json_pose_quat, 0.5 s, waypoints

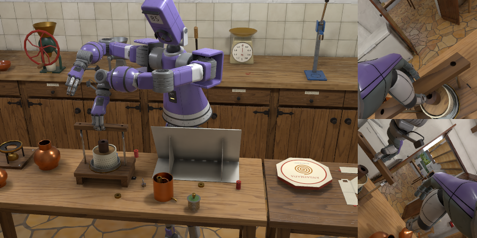R 429 -330 1191, 53 -4 -85, 69 61 40, 58, tips 15 10 124, 23 83 125, 6 83 125, -10 41 66. L 487 -88 1103, -11 -6 -99, -89 -44 12, 30, tips 16 -24 124, 21 -69 125, 4 -69 125, -12 -68 121. Base. Camera 1653 1230 1959, -72 -54 -43, -59 81 -2
{"right": {"position": [0.429, -0.330, 1.191], "rotation": [0.254, 0.431, 0.860, 0.103], "gripper": 0.058, "thumb": [0.015, 0.010, 0.124], "index": [0.023, 0.083, 0.125], "middle": [0.006, 0.083, 0.125], "ring": [-0.010, 0.041, 0.066]}, "left": {"position": [0.487, -0.088, 1.103], "rotation": [0.053, 0.848, -0.526, -0.029], "gripper": 0.030, "thumb": [0.016, -0.024, 0.124], "index": [0.021, -0.069, 0.125], "middle": [0.004, -0.069, 0.125], "ring": [-0.012, -0.068, 0.121]}, "base": [0.000, 0.000, 0.000]}

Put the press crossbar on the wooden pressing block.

{"right": {"ring": [-0.010, 0.040, 0.065]}, "left": {"position": [0.486, -0.088, 1.051], "gripper": 0.016, "thumb": [0.018, -0.060, 0.110], "index": [0.020, -0.048, 0.118], "middle": [0.005, -0.059, 0.121], "ring": [-0.011, -0.063, 0.120]}}
